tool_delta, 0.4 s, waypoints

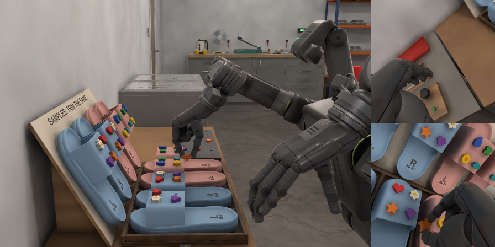R 4 303 920, 1 100 0, -97 1 24, 7, tips 15 31 125, 16 61 126, 7 44 67, -10 41 60, -21 40 55. L 162 247 492, 0 100 0, 100 0 2, 96, tips 15 12 123, 21 -106 124, 4 -106 125, -13 -107 122, -28 -104 102. Base. Camera 432, 0 24 97, 100 0 0

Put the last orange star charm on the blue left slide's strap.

R596496512499501500493t500506498i500494498m500499500r500499499l500500500 L500500500500500500500 B501500500
